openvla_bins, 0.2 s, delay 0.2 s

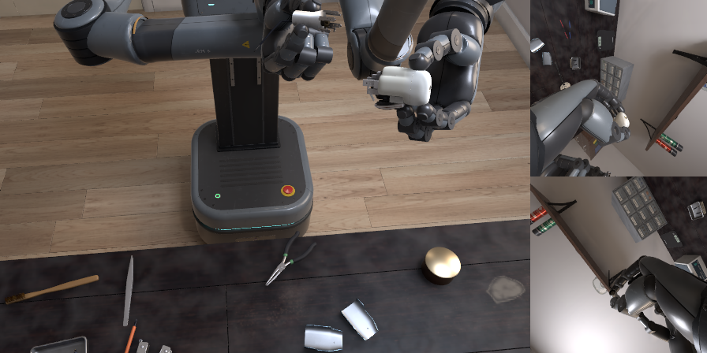R 41 -148 462, 27 3 -96, -14 99 0, 1, tips 16 34 123, 25 58 125, 6 45 63, -14 43 56. L 143 -79 441, -66 27 -70, -7 -95 -31, 28, tips 17 -21 124, 25 -64 125, 6 -66 124, -14 -43 57. Camera 806, 0 -61 -79

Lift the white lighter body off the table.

138 131 132 138 128 121 1 128 128 128 128 128 128 128 128 128 128 128 128 130 120 131 123 119 133 33 128 128 128 128 128 128 128 128 128 128 128 128
